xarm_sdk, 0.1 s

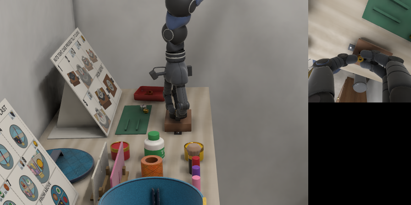R 718 -286 854, -1 0 -100, 44 -90 0, 5, tips 0 -17 158, 15 11 159, -15 12 160. Base. Camera 496 1182 1459, 19 -92 -36, -98 -18 -5
arm.set_servo_cartesian([717.8, -285.6, 853.9, -179.7, 0.3, 25.9])
arm.set_gripper_position(29)
arm.move_thumb(0.0, -16.5, 158.4)
arm.move_index(15.2, 10.8, 159.3)
arm.move_middle(-15.2, 11.7, 159.7)
base.move(0.0, 0.0, 0.0)

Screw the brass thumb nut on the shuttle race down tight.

arm.set_servo_cartesian([718.9, -285.5, 853.6, -180.1, 0.3, 1.9])
arm.set_gripper_position(0)
arm.move_thumb(0.0, -12.5, 156.4)
arm.move_index(15.2, 7.8, 158.3)
arm.move_middle(-15.2, 8.7, 158.6)
